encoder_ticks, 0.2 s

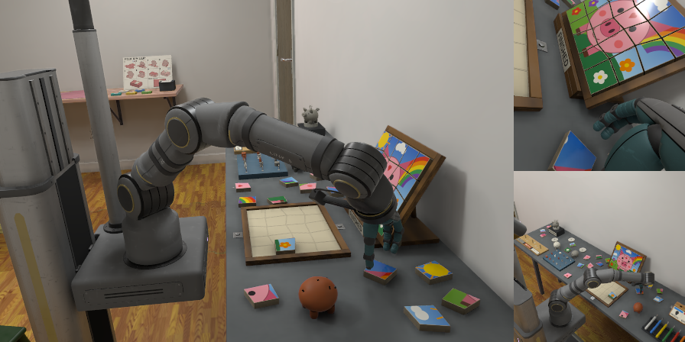R joints 46 41 7 62 33 74 -90, 506 -267 43, 0 0 -100, 77 64 0, 58, tips 13 4 104, 20 74 105, 6 74 105. Torso joints 350. Base. Camera 258 -850 420, 6 94 -33, 100 -8 -5
2577,2516,2123,2749,2428,2890,1027,58,13,4,104,20,74,105,6,74,105,350,0,0,2048

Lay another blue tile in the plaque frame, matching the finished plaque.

2580,2527,2126,2781,2432,2856,1001,48,13,9,104,20,69,105,6,69,105,350,0,0,2048
